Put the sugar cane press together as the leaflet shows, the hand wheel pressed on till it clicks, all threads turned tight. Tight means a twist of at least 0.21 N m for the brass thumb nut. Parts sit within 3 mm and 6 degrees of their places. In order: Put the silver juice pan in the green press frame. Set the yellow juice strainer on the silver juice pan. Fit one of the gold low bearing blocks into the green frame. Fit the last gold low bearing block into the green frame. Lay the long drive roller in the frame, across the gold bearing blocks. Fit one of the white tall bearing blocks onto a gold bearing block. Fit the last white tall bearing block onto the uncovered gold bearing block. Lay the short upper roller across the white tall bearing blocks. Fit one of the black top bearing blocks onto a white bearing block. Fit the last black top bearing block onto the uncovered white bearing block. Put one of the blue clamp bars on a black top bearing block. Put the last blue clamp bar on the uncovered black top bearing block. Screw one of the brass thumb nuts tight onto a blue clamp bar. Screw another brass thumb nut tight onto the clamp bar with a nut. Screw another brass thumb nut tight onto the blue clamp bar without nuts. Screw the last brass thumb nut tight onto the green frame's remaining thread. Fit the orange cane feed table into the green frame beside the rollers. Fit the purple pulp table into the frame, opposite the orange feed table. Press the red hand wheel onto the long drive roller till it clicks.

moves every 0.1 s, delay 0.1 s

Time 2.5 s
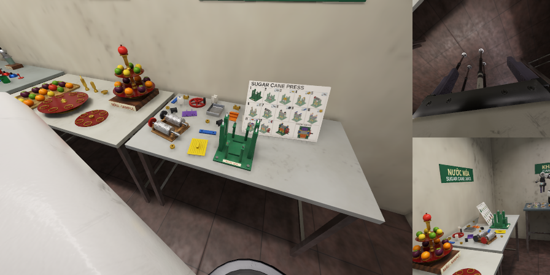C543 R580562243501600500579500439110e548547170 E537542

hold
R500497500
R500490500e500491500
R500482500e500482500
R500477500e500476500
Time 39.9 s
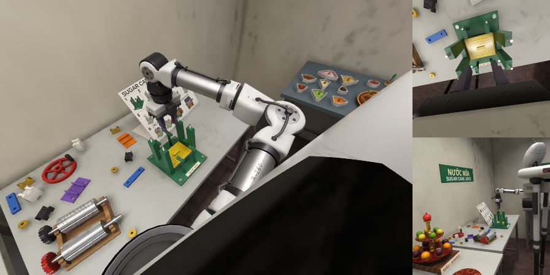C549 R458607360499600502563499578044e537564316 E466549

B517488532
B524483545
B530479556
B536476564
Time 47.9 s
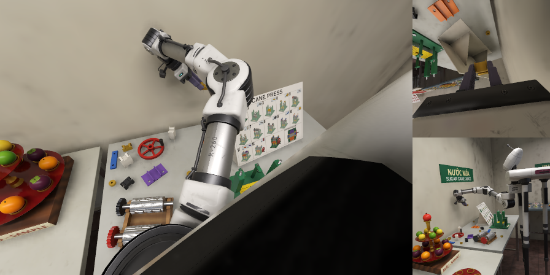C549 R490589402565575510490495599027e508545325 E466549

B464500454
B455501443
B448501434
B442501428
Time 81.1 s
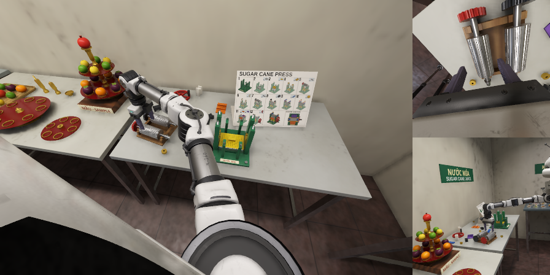C549 R420637396500600500541500591071e485582334 E527549

R499525503501500500500
R499535502
R500534501
R500528500
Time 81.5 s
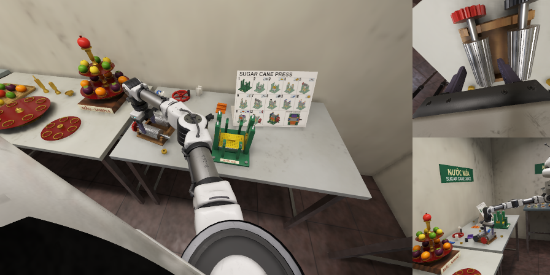C549 R420647397500600500542500591071e484586333 E527549

R500519500
R500510500
hold
R500500500
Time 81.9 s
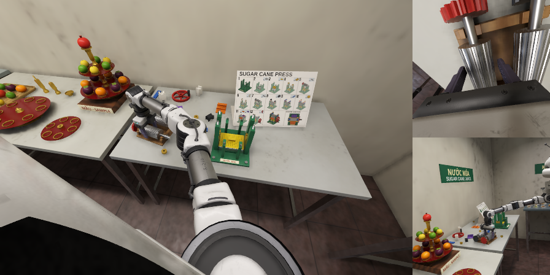C549 R420654397500600501541499591071e483590332 E527549

R500500500500500500460
R500500500500500500460
R500500500500500500460
hold
R500500500500500500460
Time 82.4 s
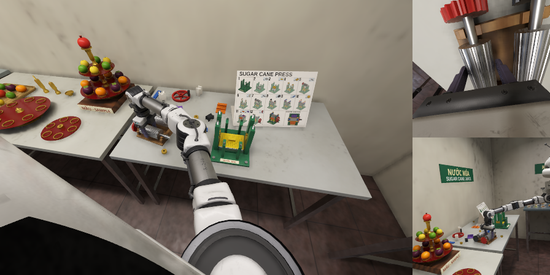C549 R419654397500600500541500591056e483590332 E527549

R500500501500500500490
R500500501500500500490
R500500501500500500490
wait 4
R500487501
R502473501e507483503
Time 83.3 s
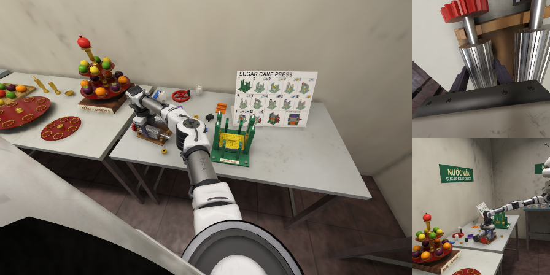C549 R419654397500600500541500591055e482590332 E527549

R513453499
R526443496501499500500
R540440493500498501500
R548447492
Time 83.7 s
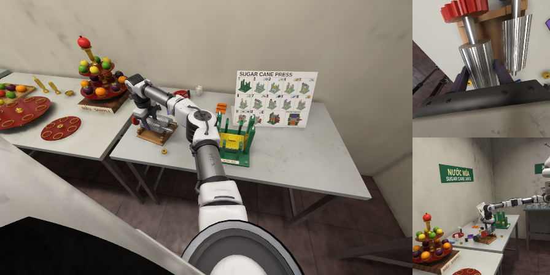C549 R426638396500600501540499591055e491584334 E527549

R553451492500498500500e557482500
R553453491500497500500e554482496
R553453491500496500500e549480494
R553453491499496501500e547474491
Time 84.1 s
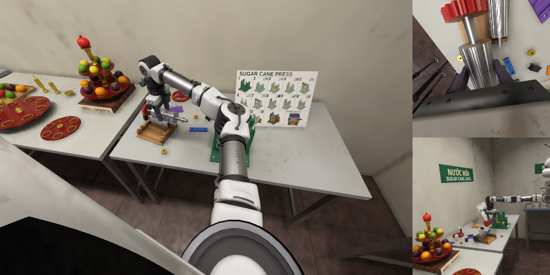C549 R447619392500600501537499593055e513577334 E527549

R554455491499496501500e547469487
R557458490500496500500e550464481
R560466489500495500500e549469478
R563474489500495500500e549479475
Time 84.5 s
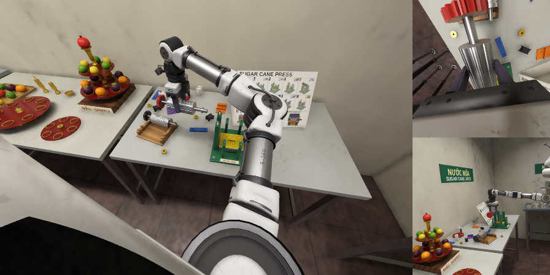C549 R470605388500600500531500595055e533567329 E527549

R565483489500495500500e548481471
R567489489500496500500e547486469
R567494488500496500500e545494467
R566498488500496501500e541504469
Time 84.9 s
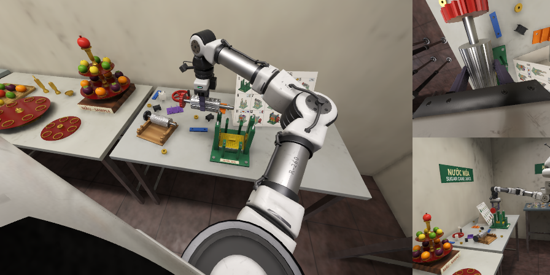C549 R496600383500600500525500597055e552559317 E527549

R563504489499496501500e537506468
R557508490499497500500e531508471
R543508492e522508478
R528505494500499500500e514505485
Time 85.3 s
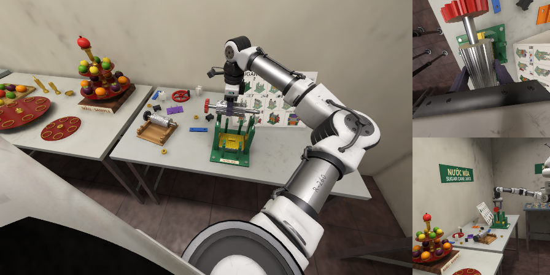C549 R521604379500600500520500598055e567562305 E527549

R513501497e507502492
Re502499497
hold
hold
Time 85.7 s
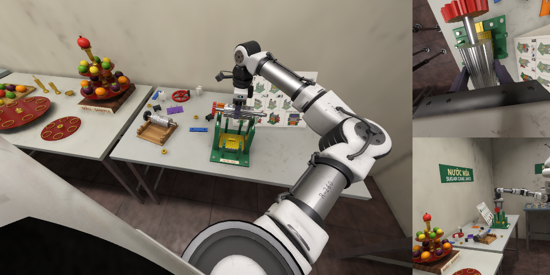C549 R526606378500600500519500598055e571564301 E527549

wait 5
R500495499
hold
hold
R499505500501500499500
R498517501502500498500
R498530501e502514500
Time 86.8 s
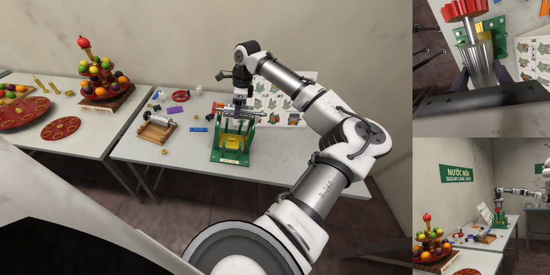C549 R526606378500600500519500598055e571564301 E527549

R499536501e502517500
R500539500e504520497
R500539499e503521498
R500537499e501519499
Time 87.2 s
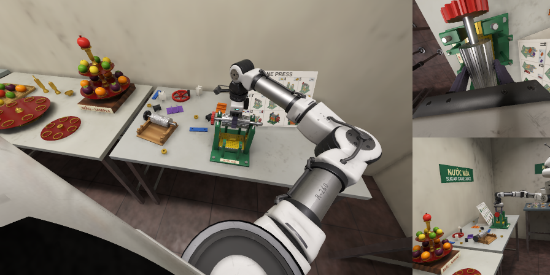C549 R526622378501600501519498598055e572572301 E527549

R499533499
R500523500
R500511500e499505501
R500502499
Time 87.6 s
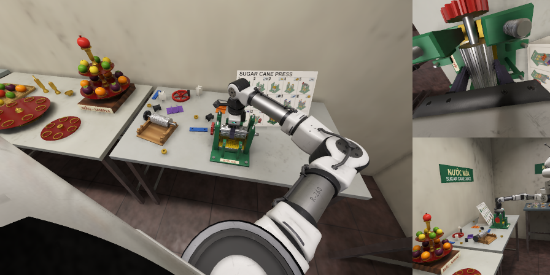C549 R526637378501600501519499598055e572579300 E527549

hold
hold
hold
hold
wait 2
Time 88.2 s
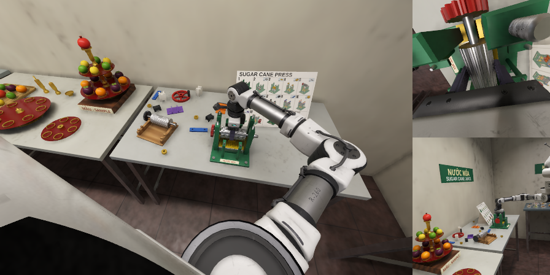C549 R526639378501600501519498598055e572580300 E527549

R500499500
R500501499
R500503499
R500502499
hold
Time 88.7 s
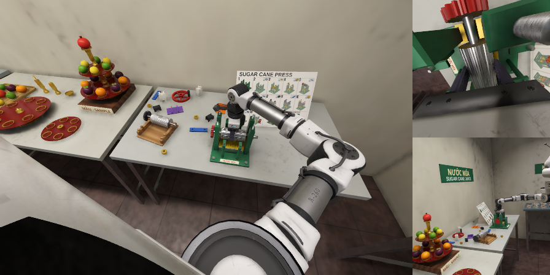C549 R526641378501600501519498598055e572581300 E527549

hold
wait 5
R500501500500500500510
R500501500500500500509
hold
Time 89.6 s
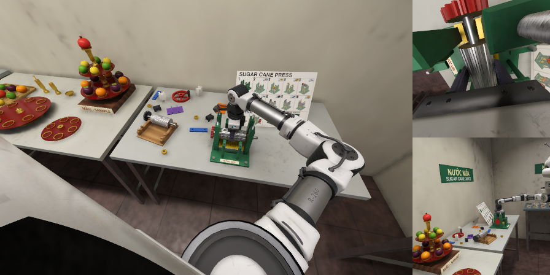C549 R526642379501600502519498598055e572582301 E527549

hold
hold
hold
hold
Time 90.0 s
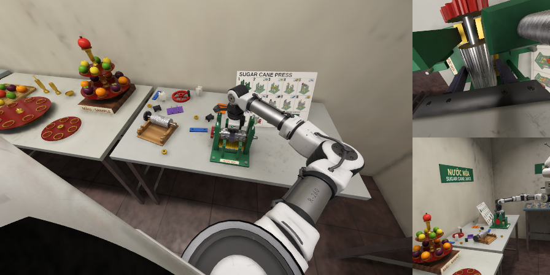C549 R526642379501600502519498598064e572582301 E527549

hold
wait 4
R500488500
R500474500e501485500
R500456501e501475501
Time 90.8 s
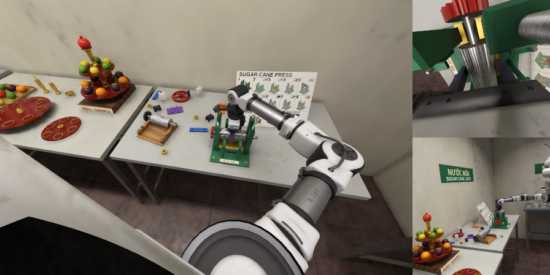C549 R526641379501600501519498598064e572582300 E527549

R500445501e499469501
R500439501e497469502
R500444500e496473502
R500456500e496479502
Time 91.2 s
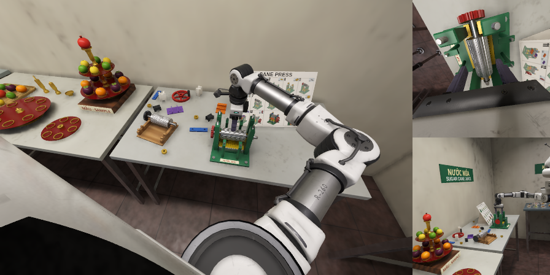C549 R526620379501600502519498598064e572570301 E527549

R500472500e498486500
R500487500
hold
hold
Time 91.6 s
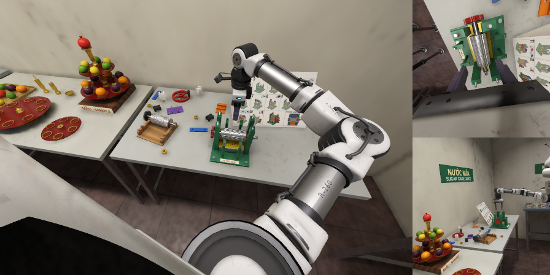C549 R526607379501600502519498598064e571564301 E527549

hold
R500500500
hold
B502502501
B504506503
B506512506
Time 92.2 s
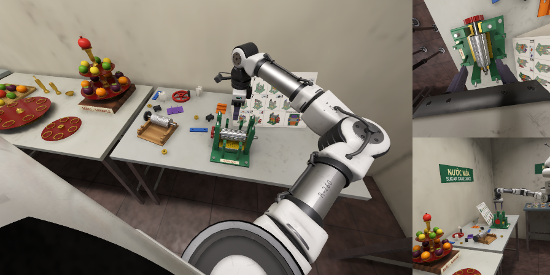C549 R526607379501600502519498598064e571564301 E527549

B509517509
B512522511
B514527513
B516531515
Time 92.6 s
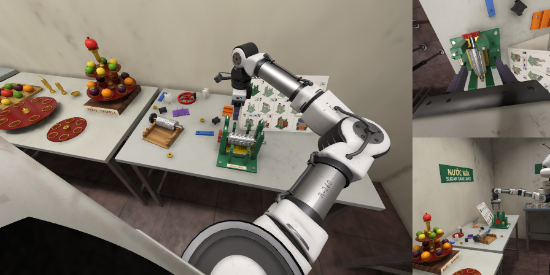C549 R526607379501600502519498598064e572564300 E527549

B518534517
B520537518
B521540520
B522543521
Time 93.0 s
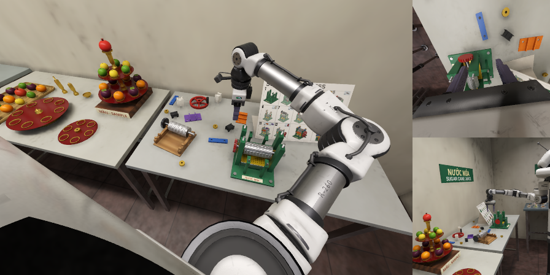C549 R526607379501600502519498598064e573564299 E527549

B523545522
R500500500 B524546523
B524547523
B524547523
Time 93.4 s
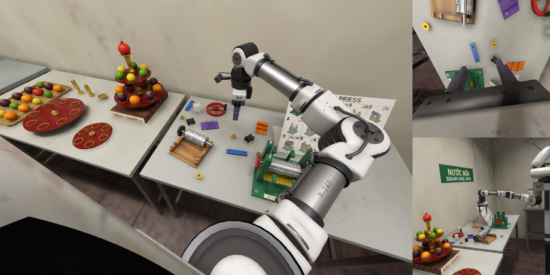C549 R526607379501600501519498598064e573564298 E527549

B524546523
B524545522
B523543521
B522541520
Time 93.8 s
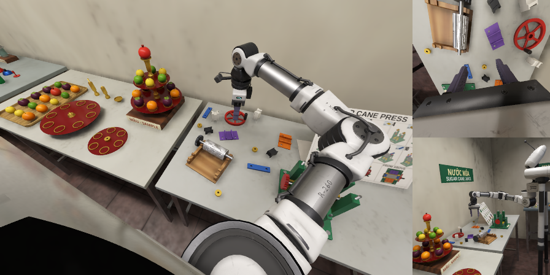C549 R526607379501600501519498598064e573564298 E527549

B520538520
B518535518
B516532516
B515528513
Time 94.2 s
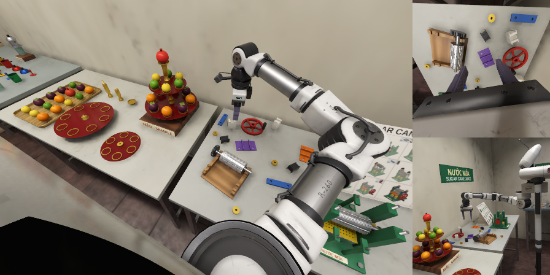C549 R526607379501600501519498598064e573564299 E527549

B513523511
B510518509
B507514507
B504509505
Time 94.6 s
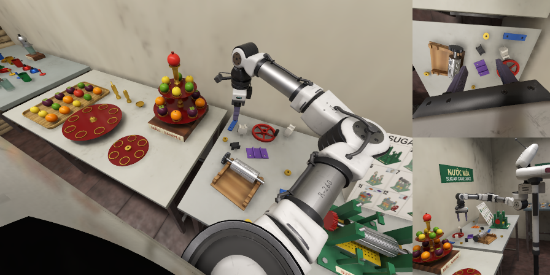C549 R526607379501600501519498598064e572564300 E527549

hold
hold
hold
hold
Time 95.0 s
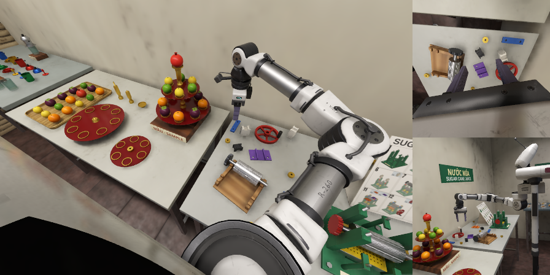C549 R526607379501600501519498598064e571564302 E527549

hold
E498500
E484500
E457500
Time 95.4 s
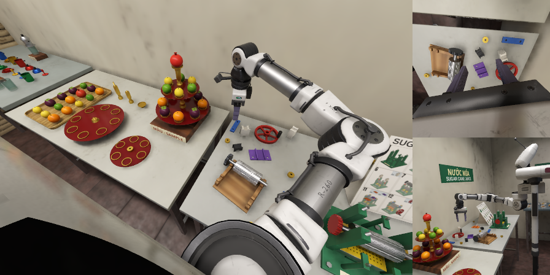C549 R525607379501600501519498598064e571564302 E527549

E422500
E389500
E365500
E353500
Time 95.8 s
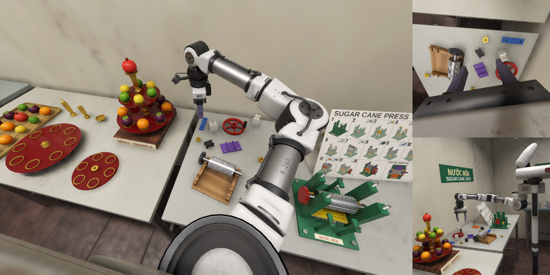C549 R477607381501600502488498599064e544564322 E509549

E354500
E369500
E397500
E434500
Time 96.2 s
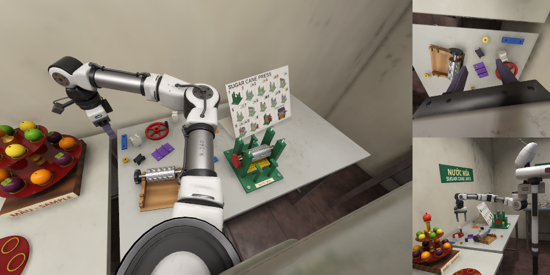C549 R396607347500600502435498576064e485564335 E475549

hold
hold
hold
hold
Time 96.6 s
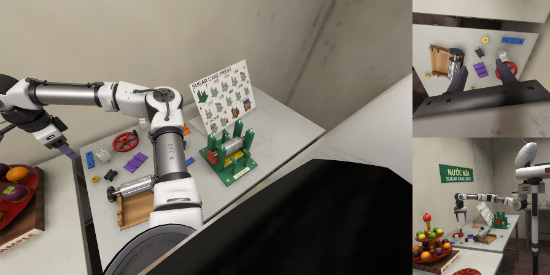C549 R378607330499600502423498564064e467564332 E466549

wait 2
R498508507500499500479
R496517515500498500500
R494530525499496500500
R492538533499493500500
